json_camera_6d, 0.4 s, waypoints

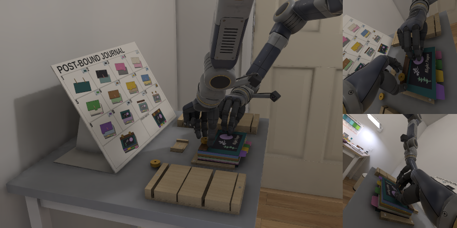R 161 44 915, -31 88 -35, -35 -45 -82, 11, tips 15 35 123, 24 61 125, 6 61 126, -10 40 66, -21 39 60. L 91 62 864, 3 94 35, 28 33 -90, 42, tips 15 -18 124, 24 -75 125, 6 -75 125, -10 -40 66, -22 -39 60. Base. Camera 414, -3 -94 -34
{"right": {"position": [0.161, 0.044, 0.915], "rotation": [0.882, 0.132, -0.452, -0.352, -0.452, -0.820], "gripper": 0.011, "thumb": [0.015, 0.035, 0.123], "index": [0.024, 0.061, 0.125], "middle": [0.006, 0.061, 0.126], "ring": [-0.010, 0.040, 0.066], "little": [-0.021, 0.039, 0.060]}, "left": {"position": [0.091, 0.062, 0.864], "rotation": [0.961, -0.125, 0.248, 0.276, 0.327, -0.904], "gripper": 0.042, "thumb": [0.015, -0.018, 0.124], "index": [0.024, -0.075, 0.125], "middle": [0.006, -0.075, 0.125], "ring": [-0.010, -0.040, 0.066], "little": [-0.022, -0.039, 0.060]}, "base": [0.000, 0.000, 0.000]}

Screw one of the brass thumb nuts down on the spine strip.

{"right": {"position": [0.162, 0.053, 0.920], "rotation": [0.881, 0.134, -0.454, -0.358, -0.438, -0.825], "gripper": 0.044, "thumb": [0.015, 0.002, 0.126], "index": [0.024, 0.061, 0.125], "middle": [0.006, 0.061, 0.126], "ring": [-0.010, 0.041, 0.065], "little": [-0.020, 0.039, 0.060]}, "left": {"position": [0.089, 0.062, 0.865], "rotation": [0.494, -0.313, 0.811, 0.869, 0.149, -0.472], "gripper": 0.042, "thumb": [0.015, -0.018, 0.124], "index": [0.024, -0.075, 0.125], "middle": [0.006, -0.075, 0.125], "ring": [-0.010, -0.041, 0.065], "little": [-0.021, -0.039, 0.059]}, "base": [0.000, 0.000, 0.000]}
